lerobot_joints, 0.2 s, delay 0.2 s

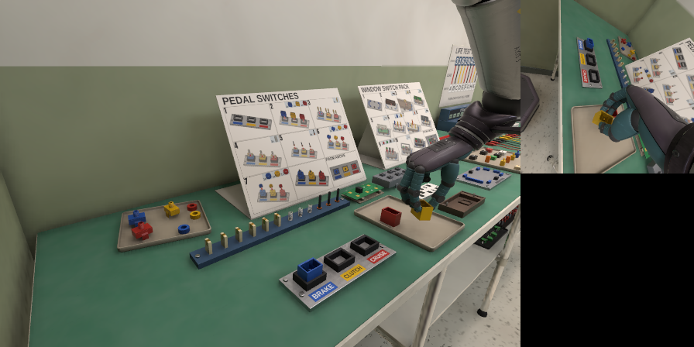R joints 47 66 -46 91 78 83 -156, 256 -405 71, 1 -1 -100, 85 52 1, 17, tips 15 31 124, 24 62 125, 7 63 125, -10 42 56, -22 41 51. Torso joints 764. Base. Camera 265 191 330, 50 -78 -36, -84 -54 0
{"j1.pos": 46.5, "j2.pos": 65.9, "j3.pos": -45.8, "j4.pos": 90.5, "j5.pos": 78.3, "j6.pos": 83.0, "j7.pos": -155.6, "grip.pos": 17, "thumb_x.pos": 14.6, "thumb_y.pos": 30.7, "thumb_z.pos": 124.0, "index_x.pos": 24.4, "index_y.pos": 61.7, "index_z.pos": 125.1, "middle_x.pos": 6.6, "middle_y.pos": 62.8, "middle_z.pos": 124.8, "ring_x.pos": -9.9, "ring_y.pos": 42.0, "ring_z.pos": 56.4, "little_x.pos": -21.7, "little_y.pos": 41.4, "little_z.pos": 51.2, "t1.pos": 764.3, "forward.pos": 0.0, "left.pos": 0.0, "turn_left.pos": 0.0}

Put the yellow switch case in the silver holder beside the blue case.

{"j1.pos": 38.4, "j2.pos": 56.3, "j3.pos": -44.1, "j4.pos": 110.5, "j5.pos": 92.1, "j6.pos": 73.2, "j7.pos": -154.7, "grip.pos": 2, "thumb_x.pos": 17.7, "thumb_y.pos": 52.2, "thumb_z.pos": 116.5, "index_x.pos": 22.4, "index_y.pos": 50.8, "index_z.pos": 121.2, "middle_x.pos": 5.9, "middle_y.pos": 53.0, "middle_z.pos": 120.9, "ring_x.pos": -10.0, "ring_y.pos": 42.2, "ring_z.pos": 56.2, "little_x.pos": -21.1, "little_y.pos": 41.0, "little_z.pos": 51.5, "t1.pos": 763.0, "forward.pos": 0.0, "left.pos": 0.1, "turn_left.pos": 0.0}
